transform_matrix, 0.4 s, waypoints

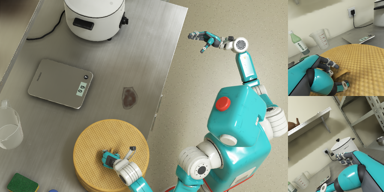R 433 -115 241, -4 100 2, 100 4 3, 63, tips 10 -8 81, 14 69 82, 3 70 83, -8 70 80, -19 69 68. L 236 331 120, 44 -35 -83, -68 -73 -5, 18, tips 10 -11 82, 10 -50 83, 4 -29 49, -6 -27 41, -14 -26 39. Camera -238 593 1724, 35 -26 -90, -48 -88 7
right matrix: -0.025 0.999 -0.044 0.433 -0.017 0.044 0.999 -0.115 1.000 0.026 0.016 0.241; gripper: 0.063; thumb: 0.010 -0.008 0.081; index: 0.014 0.069 0.082; middle: 0.003 0.070 0.083; ring: -0.008 0.070 0.080; little: -0.019 0.069 0.068
left matrix: 0.590 -0.679 0.437 0.236 -0.585 -0.732 -0.348 0.331 0.557 -0.051 -0.829 0.120; gripper: 0.018; thumb: 0.010 -0.011 0.082; index: 0.010 -0.050 0.083; middle: 0.004 -0.029 0.049; ring: -0.006 -0.027 0.041; little: -0.014 -0.026 0.039

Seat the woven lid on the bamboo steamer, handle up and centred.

right matrix: -0.026 0.999 -0.044 0.433 -0.018 0.043 0.999 -0.115 0.999 0.027 0.017 0.242
left matrix: 0.589 -0.679 0.438 0.236 -0.585 -0.732 -0.348 0.331 0.558 -0.051 -0.829 0.170; gripper: 0.028; thumb: 0.010 -0.005 0.082; index: 0.010 -0.057 0.083; ring: -0.006 -0.027 0.043; little: -0.014 -0.027 0.038
